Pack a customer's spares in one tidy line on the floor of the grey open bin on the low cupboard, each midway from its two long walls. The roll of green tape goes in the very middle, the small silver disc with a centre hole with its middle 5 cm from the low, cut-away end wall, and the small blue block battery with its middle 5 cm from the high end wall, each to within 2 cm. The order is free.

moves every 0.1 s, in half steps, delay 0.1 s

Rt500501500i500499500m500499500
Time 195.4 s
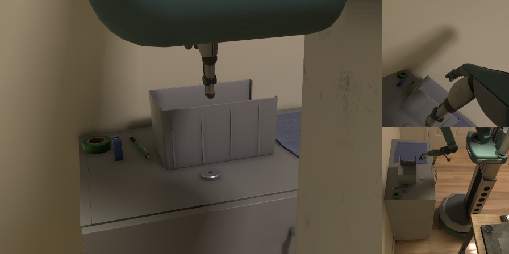C521 R505538424484588545479452585096t515488623i521606624m504606625e515422405

R502508500496500499500t500512501i500488501m500488500
R503522503489500495500t500512501i500486501
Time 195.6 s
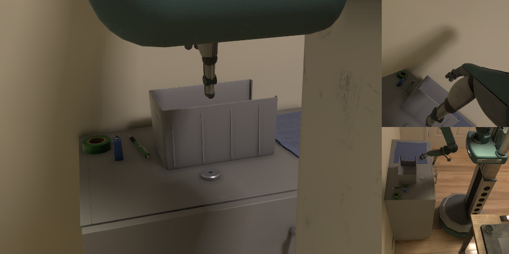C521 R505538424484588545479452585096t515489623i521604625m504605625e515422405

R507538508479502491500t500514500i500487500m500488500
R508548512472502490500t500512500i500489500m500488500
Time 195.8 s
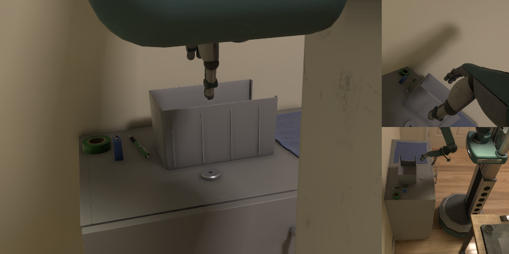C521 R505541424486590541478457588080t515499624i521593625m504595625e515422405

R510554510468502489500t500512500i500489500m500488500
R510556510466502488500t500507500i500495500m500494500
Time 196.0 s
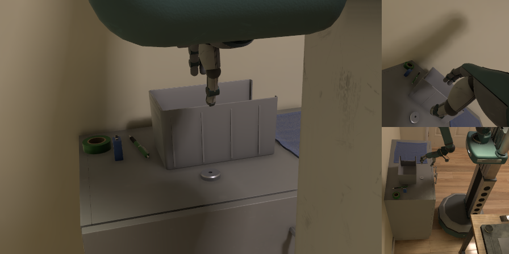C521 R506547425490595531477468592065t515507624i521586625m504588625e516421405

R512558511466502488500t500504500i500496500m500495500
R512562513466502488500t500505500i500496500m500498500
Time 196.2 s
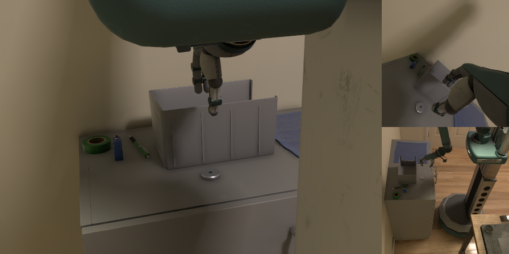C521 R507553425494598519477480595056t515512624i521582625m504584625e517421405

R510572510471500492500t501518498i500488499m500494499
R507584508479500493500t500508499i500494499m500497499
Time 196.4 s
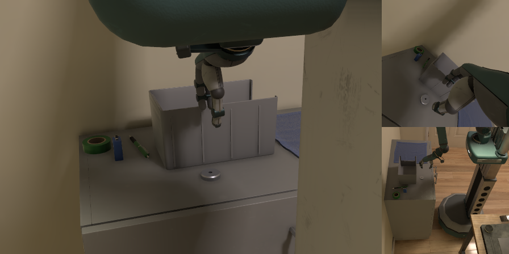C521 R509560426498600508477492597050t515515624i521579625m504582625e518421406

R503580503489500495500t500495500i500504500m500499500
R502564500m500502501
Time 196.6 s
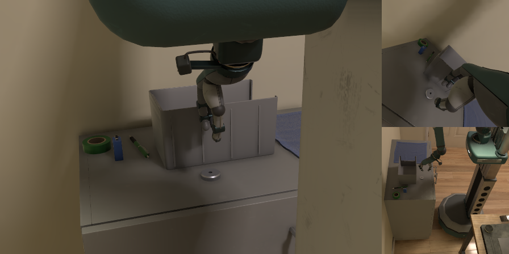C521 R509569426500600501477499597038t516523623i521573625m504579625e518427408

R502540500
R502518500500500500500
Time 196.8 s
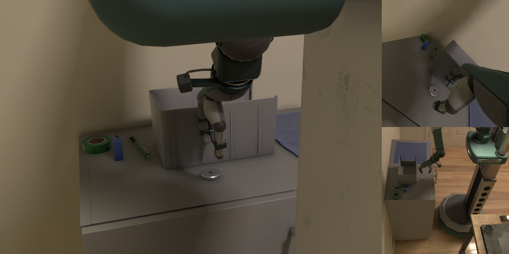C521 R509575426500600500477500597050t515515624i521579625m504580625e517434410

hold
hold
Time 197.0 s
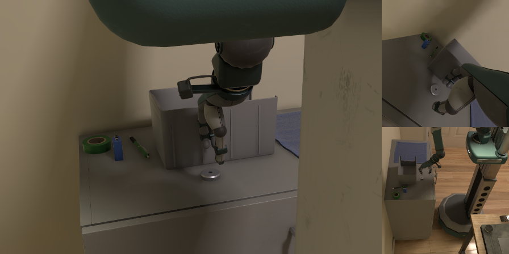C521 R510576427500600500477500597052t515514624i521580625m504581626e517436411

R500502500
R500516500
R500534500
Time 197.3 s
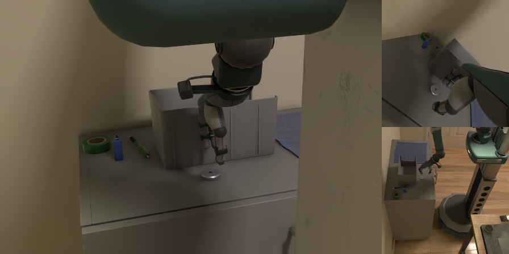C521 R510577427500600500477500597052t515513624i521580625m504581626e517436411

R498548500
R498552498
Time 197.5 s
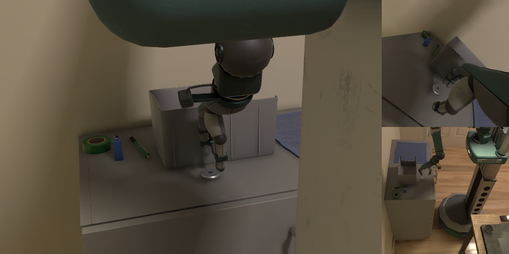C521 R510581427500600500477500597052t515513624i521580625m504581626e517440412

R500542498
R500528500
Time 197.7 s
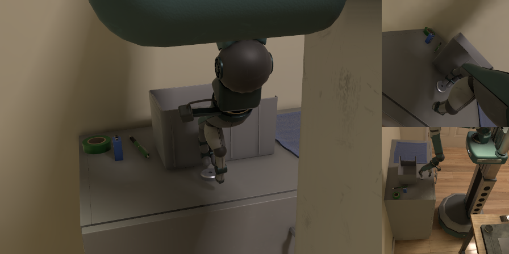C521 R509586426500600500477500597052t515513624i521580625m504581626e517445413

R500514500
hold
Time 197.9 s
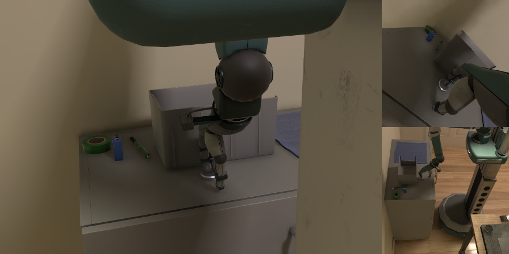C521 R509588427500600500477500597051t515513624i521580625m504580625e516448413

hold
R500504484
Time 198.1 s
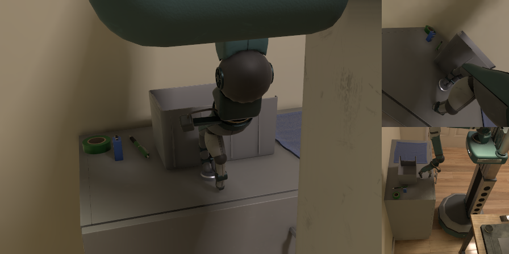C521 R509588427500600501477499597051t515513624i521580625m504580625e516449413

R501504467498498500500
R500504455
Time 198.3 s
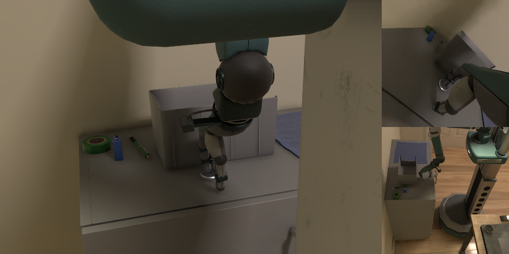C521 R509588425500600501476499597052t515513624i521580625m504581625e516449413

R498504452498496500500
R499504459
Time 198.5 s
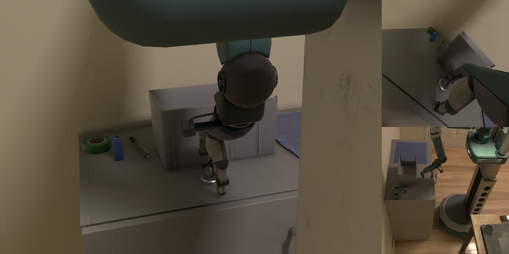C521 R509588420500600501475499597053t515513624i521580625m504582625e516450413

R499500469m500498500
R500492482
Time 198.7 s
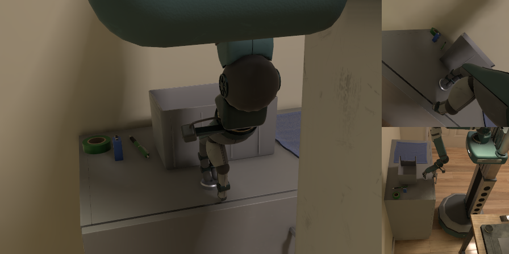C521 R510588417500600501474499597053t515513624i521580625m504582625e515451413

R499480496
R495466521
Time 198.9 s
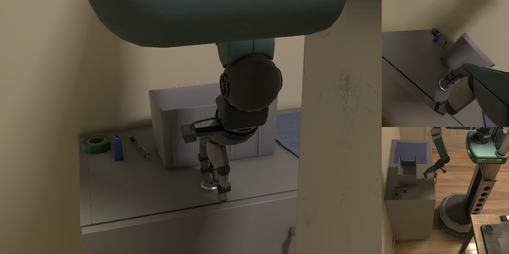C521 R510587415500600501474499597052t515513624i521580625m504580625e514451413

R491458541
R490460547
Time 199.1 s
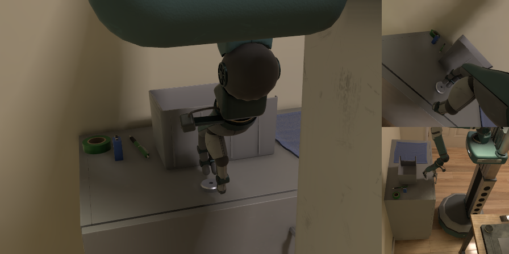C521 R509584418500600500474499597052t515513624i521580625m504580625e514447412

R493468541498498498500
R497482524
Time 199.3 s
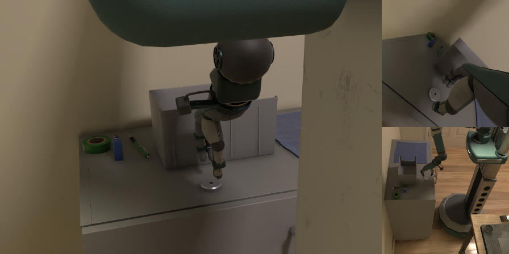C521 R508580423500600500474500597052t515513624i521580625m504580625e515441412

R498494510500500500500
hold
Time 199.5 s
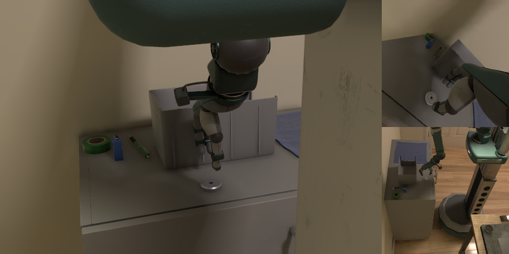C521 R508578425501600500474501596052t515513624i521580625m504580625e515438411

R500500500
R500502500
R500518498
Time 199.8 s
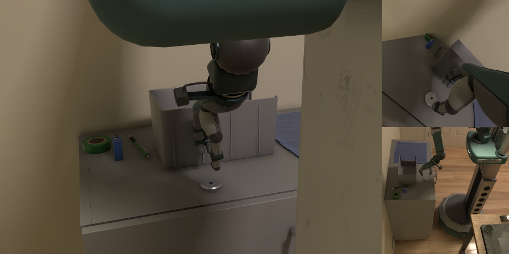C521 R507578425501600500474500597052t515513624i521580625m504580625e515438411

R501536496
R501548494
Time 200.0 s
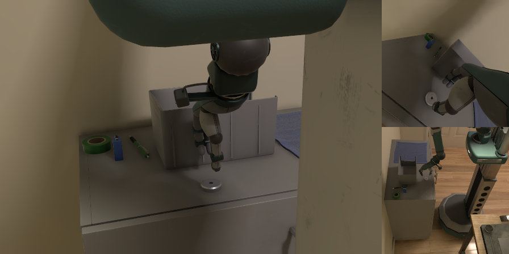C521 R507580425501600500474500597052t515513624i521580625m504580625e515440411

R501552496
R501544496
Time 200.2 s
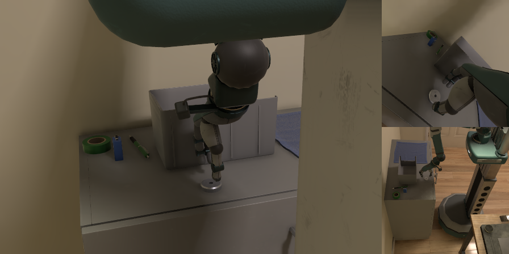C521 R508584424501600500474500597052t515513624i521580625m504580625e515445412

R500532498
R500516500
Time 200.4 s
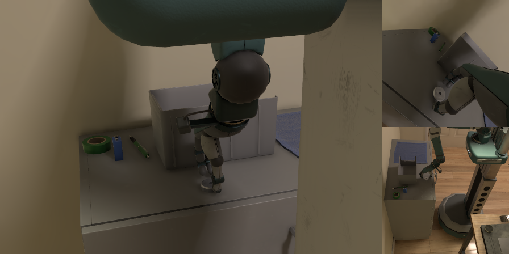C521 R508589424501600500474500597052t515513624i521580625m504580625e514450413

Rm500501500
hold
